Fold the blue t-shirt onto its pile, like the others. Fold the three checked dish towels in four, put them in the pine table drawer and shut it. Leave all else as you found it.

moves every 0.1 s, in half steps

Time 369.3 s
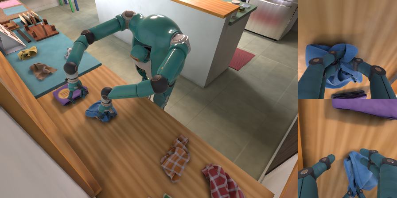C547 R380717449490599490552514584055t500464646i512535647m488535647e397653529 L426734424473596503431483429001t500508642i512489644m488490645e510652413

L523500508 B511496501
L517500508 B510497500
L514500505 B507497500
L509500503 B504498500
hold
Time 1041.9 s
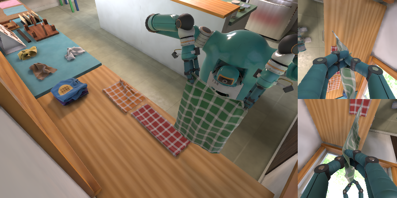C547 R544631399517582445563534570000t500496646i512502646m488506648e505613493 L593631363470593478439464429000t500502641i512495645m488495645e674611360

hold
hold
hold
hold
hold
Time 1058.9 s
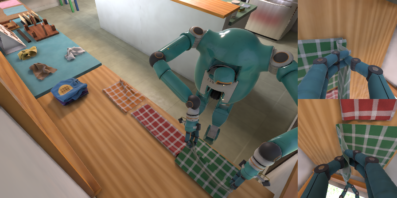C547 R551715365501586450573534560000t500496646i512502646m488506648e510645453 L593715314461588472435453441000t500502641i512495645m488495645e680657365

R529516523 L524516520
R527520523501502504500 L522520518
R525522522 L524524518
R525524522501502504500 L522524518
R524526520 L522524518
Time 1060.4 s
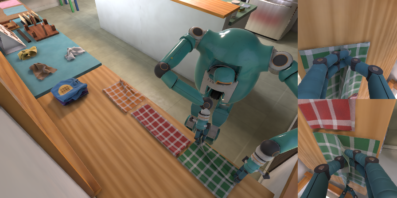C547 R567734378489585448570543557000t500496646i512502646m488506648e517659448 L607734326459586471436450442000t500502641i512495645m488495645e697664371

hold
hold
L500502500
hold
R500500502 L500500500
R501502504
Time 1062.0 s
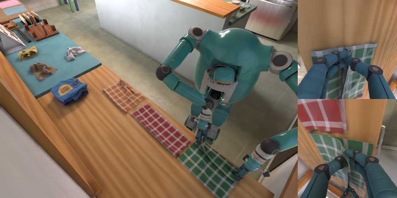C547 R570738381486583446569547555000t500496646i512502646m488506648e519663448 L611738330459586470436450442000t500502641i512495645m488495645e701664372

R509514504498500502500 L515514513
R509512504496500503500 L514514511
L507510507
R502502502
L500500502
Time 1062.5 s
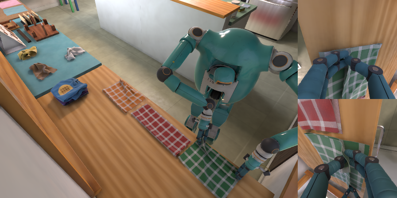C547 R572740381485582445568549554000t500496646i512502646m488506648e520665448 L614740332459586470436450442000t500502641i512495645m488495645e703665373

hold
L500500500
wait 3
R500498502t500530480i500479488m500474485 L500498500t500481488m500518490
R502498502500500502500t500521487i500486492m500481490e503492493 L502496502t500489494i500511494m500511494
R502498502t500500497i500504499m500499497 Lt500504501i500498499m500498499
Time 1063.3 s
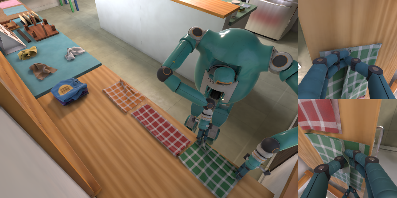C547 R572740382485582445568549554000t500495646i512502646m488506648e521665447 L614740332459586470436450442000t500503642i512495645m488494646e703665373

R502498502t500497499i500505500m500500498 L502498502t500511504i500493501m500493501
R500496502500502500500t500488500i500514501m500510499 L502496502500500502500t500518504i500487502m500487501
R500496502t500493501i500508501m500506500 Lt500513504i500491502m500492501
Rt500488500i500512500m500512500 L500500502t500511501i500490501m500490501
Rt500491500i500509500m500509500 L500500502t500505500m500495500
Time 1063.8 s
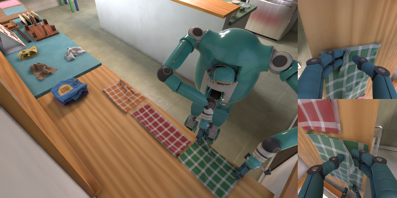C547 R572740382484582445569549553016t500483646i512516646m488516646e521664447 L614740333459586470436449442022t500521646i512481647m488481647e704664374

Li500496500
hold
hold
hold
R503498504502498498500 L505498503502500498500
R507498507503498495500 L507498507504500497500
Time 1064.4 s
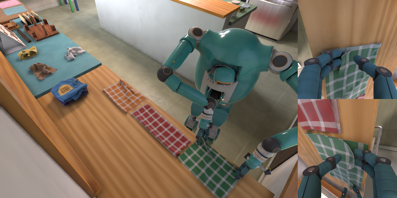C547 R572739382485582445569549554026t500478646i512521646m488521646e521664447 L615739333459586471436450442026t500522646i512479647m488479647e704664374

R510496512503498493500 L512496510504500497500
R514494518503498493500 L517496513503500495500
R514492522503498493500 L519492517503500495500
R514492522505500493500 L520490519504500497500
R512490518505500495500 L518490517504500497500
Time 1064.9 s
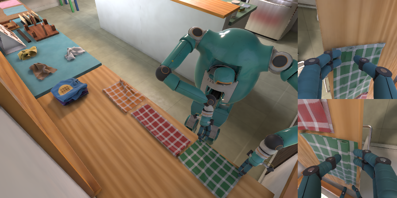C547 R576738387491585448571543556026t500478646i512521646m488521646e519664449 L619738337462589473435454440026t500522646i512479647m488479647e708661375

R509488517505498493500i500501500m500501500 L515488513505500495500m500499500
R503480516508496488500e483478509 L508480511508500490500
R496472513513496485500t500499500i500501500m500501500 L502472510512502488500t500501500i500499500m500499500
R492460514517496484500m500501500 L496462513513502485500m500499500
R491454518517496482500t500498500i500501500m500501500 L495452515515500483500t500502500i500498500m500499500
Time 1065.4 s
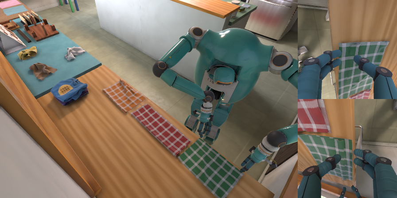C547 R577731392501590456573529562028t500477646i512522647m488522646e514658451 L621731341470594481430465437027t500523646i512478647m488478647e707656373

R487442519517494482500m500501500 L489442518515500483500m500499500
R485442517517494484500e470450524 L487442517515502485500
R490462510510498490500e482464514 L492462510
L498488502504500497500
hold
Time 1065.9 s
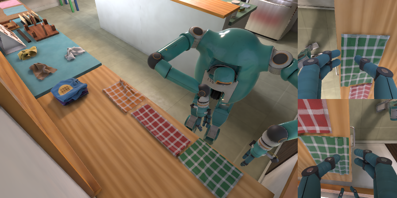C547 R575721395513593466574514566030t500476646i512523647m488523646e508649456 L620721344480597491427479435030t500524646i512477647m488477647e702652370

hold
hold
R500500500
L500500502
R500500498 L503502504
L503502504
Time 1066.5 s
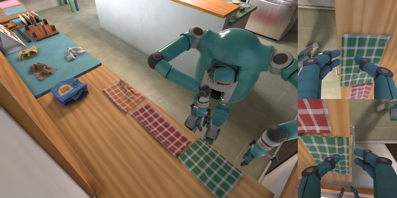C547 R575721395513593466574514566030t500476646i512523647m488523646e508649456 L620721345480597491427479435030t500524646i512477647m488477647e702652370

hold
hold
hold
R494488511502498500500t500499500i500502500m500502500 L490506480503498493500t500501500i500499500m500498500
R488478523t500498500i500503500m500503500 L480514459506498487500t500502500i500498500m500497500
R484476525504500499500t500498500 L473518452506498487500t500502500
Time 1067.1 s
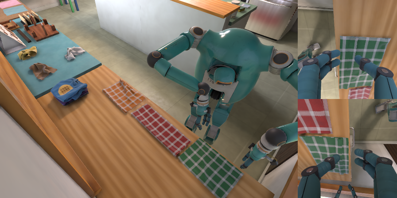C547 R574718397513593467573514567032t500475646i512524647m488524647e506647458 L618722340484598493427484434032t500525646i512476647m488476647e696653368

R483478526t500497500i500503500m500503500 L477520455506498487500t500503500i500497500m500497500
R481478528504500499500 L483522463506498487500
R479480530t500497500i500502500m500502500 L486524468506498487500t500503500i500497500m500498500
R475484531504498499500 L489524476504498487500
R473488530t500497500i500503500m500503500 L495526483504498487500t500501500m500499500
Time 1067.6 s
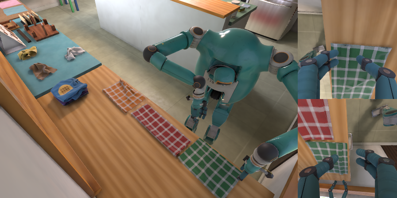C547 R568713405514594470573511567039t500471646i512527647m488527647e501642465 L614728331496600499427497432039t500529646i512472647m488473647e681658365

R471488532504500501500t500498500 L498528490502498491500
R468488533507500503500t500497500i500504500m500504500e484476534 L503530493
R466490535509500502500e482476536 L505532495
R464492537506500501500t500497500i500503500m500503500e481482540 L503534495
R461496540506500501500e480486545 L502538500
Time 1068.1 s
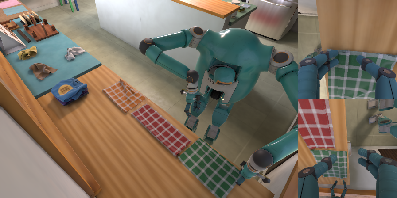C547 R559710415513596475573508568047t500468646i512532647m488532647e495637475 L614737329500600500428500431040t500529646i512472647m488472647e676662366

R462496538507500503500e484486544 L500534500
R476496523 L500520498
hold
R500502502502500500500
hold
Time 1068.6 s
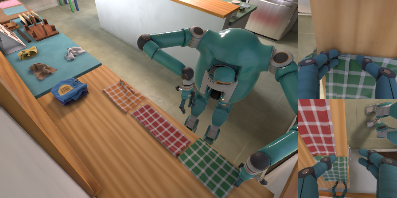C547 R554709420512597478573507568049t500466646i512533647m488533647e493636481 L614742329500600500428500431040t500529646i512472647m488472647e675664366

hold
hold
hold
R500500498
L502500502
R500498498
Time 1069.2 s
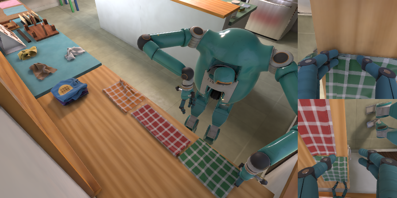C547 R554709420512597478573507568049t500466646i512533647m488533647e493636481 L614742329500600500428500431040t500529646i512472647m488472647e675664366

hold
R500500500
hold
L500502502
L503504504500502500500
L507504505
L507504505
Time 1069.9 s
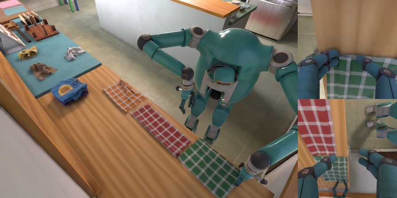C547 R554709420512597478573507568049t500466646i512533647m488533647e493635481 L615742330500600500427500431040t500529646i512472647m488472647e676664366

L507502507
L509502506
L509502506
L510502508
L508502509
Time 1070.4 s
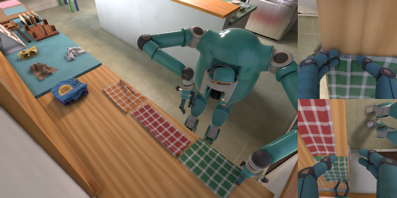C547 R554709420512597478573507568049t500466646i512533647m488533647e493636481 L617742331500600500427500431040t500530646i512472647m488472647e679664367

L508500509
L507500507m500499500
L505498507
L505496507
L505494507
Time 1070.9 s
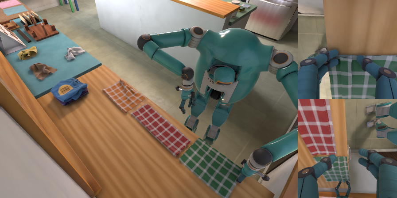C547 R554709420512597478573507568049t500466646i512533647m488533647e493636481 L619742334500600500427500431040t500530646i512472647m488472647e682663367

L506492509
L506492509
L506492509
L506492509
L506494511e510488498
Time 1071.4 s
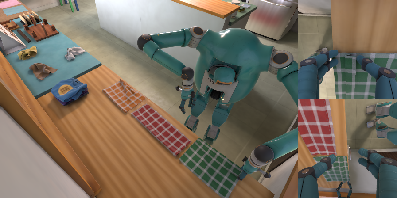C547 R554709420512597478573507568049t500466646i512533647m488533647e493635481 L621740336500600500427500431040t500529646i512472647m488472647e685662367

L506496511
L507498513
L509500513
L507502513
L505504513
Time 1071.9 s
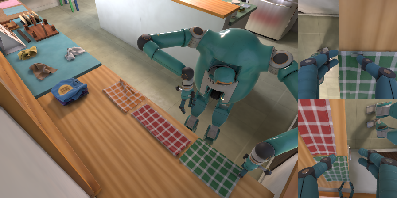C547 R554709420512597478573507568049t500466646i512533647m488533647e493636481 L623739339500600500427500431040t500529646i512472647m488472647e688660367

L504502511
hold
L500500500
hold
hold
R499510472502500502500t500501500i500499500m500499500 L496486501498500502500t500496499i500504499m500503499
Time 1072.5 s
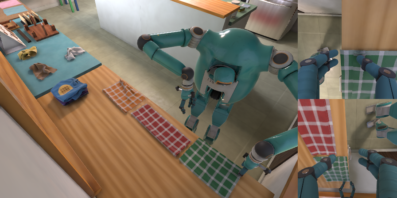C547 R554709420512597478573507568049t500466646i512533647m488533647e493636481 L623740341500600500427500431040t500529646i512472647m488472647e689660367

R498518445507500505500t500508498i500494499m500494499 L494470503t500488497i500510498m500509498
R499522433509500506500t500504500i500497500m500497500 L492466500499500504500t500495500i500506500m500505500
R499522433507500507500t500508500i500492500m500492500 L487472498497500505500t500497501i500504500m500503501
R500524435507500505500t500506500 L485480499496500503500t500498501i500503500m500503501
R502524435505500505500t500510497i500492498m500492498 L483484497496500503500i500503500m500504500
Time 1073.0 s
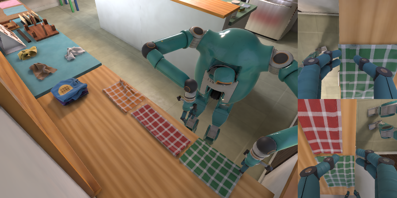C547 R553715404507599485573505568033t500475645i512525647m488525646e500640466 L620733341497600497427496432026t500522645i512479646m488478647e690657367

R505522430503500504500t500502500i500497500m500498500 L476492492t500496499i500503499m500503499
R506522426t500503501i500496500m500496500 L469498486t500487495i500510497m500510497
R507522419i500497501m500497501e545516447 L459502479t500497499i500502499m500503499
R509522417i500496501 L452500474t500491497i500507498m500508498
R512520416t500507498i500494499m500495499 L445500470t500506503i500496502m500497502
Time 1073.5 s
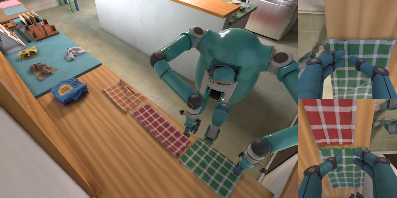C547 R555721383506599487573505569023t500480645i512519647m488520646e512645451 L611731336496600497427495432010t500513643i512486645m488486645e681659365

R511522420t500518492i500486495m500486495 L445502468t500506503
R510526427t500499500i500501500m500499500 L445502468
R508530437t500494503i500504502 L452502471
R505534454 L463502477
R500540469i500503501 L472508481t500501500
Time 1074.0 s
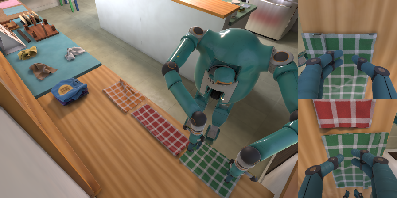C547 R557728365506599487573505569017t500482645i512517647m488517646e527653440 L598732328496600497427495432019t500518646i512483646m488483647e664661365

R499558482 L483534487
R498572492t500499500 L493556493
R497550496 L498542498
R498514498 L500512498
hold
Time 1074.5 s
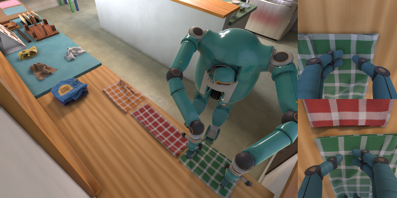C547 R557740362506599486572505569020t500481646i512518647m488517646e533660438 L595740326496600497427495432019t500519646i512482646m488483647e658665367

hold
hold
R500502500 L498502500
R500502500
R500502500 L500502500
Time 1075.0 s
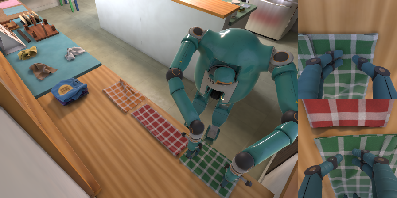C547 R557741362506599486573506569020t500481646i512518647m488517646e533660438 L595741326496600497427495432019t500519646i512482646m488483647e658665367

R502502500 L500502500
R502504500 L500504500
R500504498 L500504500
hold
R500502500 L500502500
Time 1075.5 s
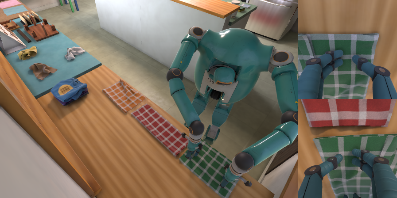C547 R557741362506599486573505569020t500481646i512518647m488517646e533661438 L595741326496600497427495432019t500519646i512482646m488483647e658665367

L500504500
R502504502 L502504502
R510504508 L510504508
R517504515 L517504515
R520502519 L520504519
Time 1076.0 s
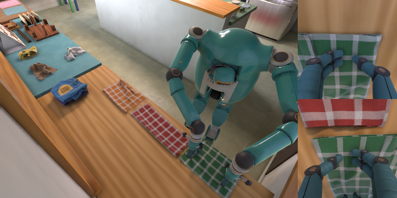C547 R559742364506599486573506569019t500481646i512517646m488517646e532661439 L597742328496600497427495431019t500519646i512483646m488483646e661666367

R520502521 L522504520m500499500
R520504521 L522504520
R520504521i500503501 L522504520i500498501m500498501
R522502520 L522504520m500497501
R522502518i500505502 L522504520i500497501
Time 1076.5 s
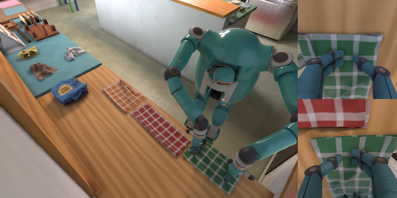C547 R564742369506599486573506569018t500481646i512515645m488517646e530660440 L602742333496600496427494432018t500519646i512484646m488484646e670665366

R520502519i500506502 L522504520i500496501m500496501
R520502521i500507502 L522504520
R520502521 L522504520
R520504521i500507503 L522504520i500496502m500495502
R522504520i500507503 L522504520i500496502
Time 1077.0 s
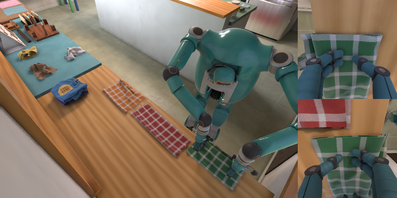C547 R570742374506599486573506569019t500481646i512516646m488517646e528659441 L608742339496600496427494432019t500519646i512483646m488483646e677664366

R522502520 L524504520
R522504520i500508503 L522506520i500496502
R520504519 L522506518
R512504512i500508503 L514504511i500495501
hold
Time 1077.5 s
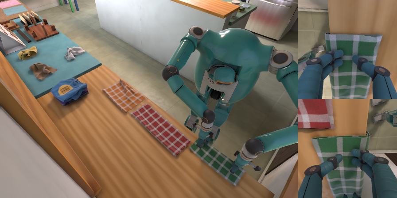C547 R575742379506599486573506569019t500481646i512517646m488517646e527659441 L613742343496600496427494432019t500519646i512483647m488482647e683664367

R500502500i500509503 Lm500496501
hold
Ri500508502
hold
hold
